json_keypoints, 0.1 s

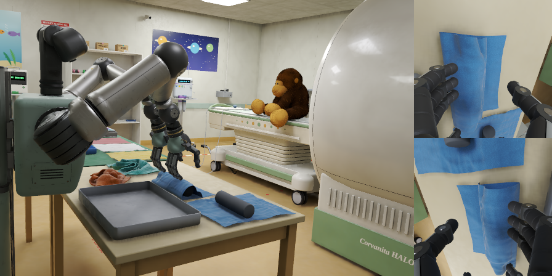R 531 81 907, 36 5 -93, -92 -12 -37, 75, tips 0 -47 145, 23 45 147, 0 45 147, -23 45 147. L 513 220 904, 36 5 -93, 92 11 37, 74, tips 0 46 145, 23 -45 147, 0 -45 147, -23 -45 147. Base. Camera 14 -1173 1233, 42 89 -15, 91 -42 5
{"right": {"points": [487.5, 74.6, 1018.8, 574.8, 86.3, 924.5, 487.5, 74.9, 889.8], "thumb": [0.0, -47.3, 145.1], "index": [23.0, 44.9, 146.7], "middle": [0.0, 45.0, 146.7], "ring": [-23.0, 45.4, 146.7]}, "left": {"points": [469.7, 214.0, 1015.9, 556.6, 225.1, 921.4, 469.7, 214.5, 887.1], "thumb": [0.0, 46.5, 144.7], "index": [23.0, -45.2, 146.8], "middle": [0.0, -45.2, 146.6], "ring": [-23.0, -45.3, 146.6]}, "base": [0.0, 0.0, 0.000]}

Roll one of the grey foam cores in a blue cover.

{"right": {"points": [486.5, 75.3, 1014.0, 572.0, 86.8, 919.0, 488.2, 75.9, 885.7], "thumb": [0.0, -44.3, 145.1], "index": [23.0, 41.9, 146.8], "middle": [0.0, 42.0, 146.7], "ring": [-23.0, 42.4, 146.7]}, "left": {"points": [470.6, 215.0, 1012.4, 554.9, 225.6, 916.3, 471.1, 215.4, 884.1], "thumb": [0.0, 43.5, 144.7], "index": [23.0, -42.2, 146.8], "middle": [0.0, -42.2, 146.6], "ring": [-23.0, -42.3, 146.6]}}
